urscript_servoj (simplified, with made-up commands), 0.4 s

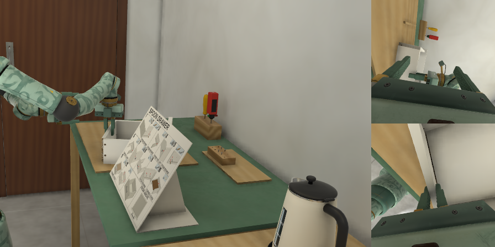R joints 61 21 -51 77 95 -128 -151, 554 -168 95, 2 -1 -100, 83 -56 2, 15. L joints 48 21 -93 112 -20 -96 29, 468 -10 168, 97 -22 0, 0 0 100, 110. Torso joints 342. Base. Camera -136 -1708 644, 55 79 -28, 83 -56 7
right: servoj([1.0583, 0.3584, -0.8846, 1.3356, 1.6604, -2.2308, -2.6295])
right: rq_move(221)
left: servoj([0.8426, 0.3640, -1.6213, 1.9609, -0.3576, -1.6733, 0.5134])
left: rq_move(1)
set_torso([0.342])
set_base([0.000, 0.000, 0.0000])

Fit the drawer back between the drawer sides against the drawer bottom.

right: servoj([1.0552, 0.3492, -0.8869, 1.3146, 1.6439, -2.2193, -2.6454])
right: rq_move(254)
left: servoj([0.8436, 0.3638, -1.6209, 1.9587, -0.3568, -1.6712, 0.5140])
